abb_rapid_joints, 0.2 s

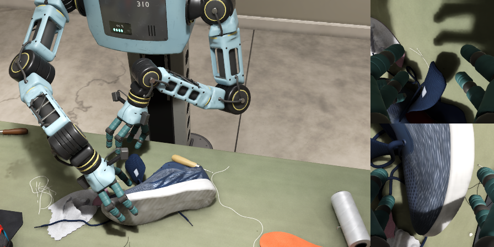R joints 68 4 -67 55 80 -71 14, 566 80 74, 2 50 -86, 87 41 26, 99, tips 18 -57 131, 19 58 131, -19 55 131, -19 -57 131. L joints 17 17 -43 132 19 -102 24, 388 25 78, 38 -27 -89, -76 46 -46, 62, tips 19 39 131, 19 -39 131, -19 -37 131, -19 38 131. Torso joints 587. Camera 1155 374 967, -69 -15 -70, -20 98 -2
T_ROB_R: MoveAbsJ [67.7,4.3,-66.9,55.5,80.4,-71.3,13.8], vmax, fine, tool0;
T_ROB_R: g_MoveTo 98.9;
T_ROB_R: Set_thumb [18.4,-57.1,130.8];
T_ROB_R: Set_index [18.6,58.0,131.4];
T_ROB_R: Set_middle [-18.6,55.1,131.0];
T_ROB_R: Set_ring [-18.6,-56.7,131.4];
T_ROB_L: MoveAbsJ [16.7,17.5,-43.5,131.9,19.2,-102.5,24.4], vmax, fine, tool0;
T_ROB_L: g_MoveTo 61.8;
T_ROB_L: Set_thumb [18.6,39.1,131.1];
T_ROB_L: Set_index [18.6,-38.9,131.2];
T_ROB_L: Set_middle [-18.6,-37.5,131.2];
T_ROB_L: Set_ring [-18.6,37.7,130.8];
Set_torso [586.7];

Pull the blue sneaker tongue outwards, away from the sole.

T_ROB_R: MoveAbsJ [69.1,7.3,-65.7,59.7,81.2,-74.0,15.7], vmax, fine, tool0;
T_ROB_R: g_MoveTo 100.6;
T_ROB_R: Set_thumb [18.4,-58.7,130.9];
T_ROB_R: Set_index [18.6,58.7,130.4];
T_ROB_R: Set_middle [-18.6,58.4,130.5];
T_ROB_R: Set_ring [-18.6,-58.6,130.3];
T_ROB_L: MoveAbsJ [20.7,13.9,-42.6,135.0,21.0,-110.8,25.9], vmax, fine, tool0;
T_ROB_L: g_MoveTo 59.6;
T_ROB_L: Set_thumb [18.6,37.9,131.1];
T_ROB_L: Set_index [18.6,-37.6,131.1];
T_ROB_L: Set_middle [-18.6,-37.9,130.5];
T_ROB_L: Set_ring [-18.6,38.5,130.5];
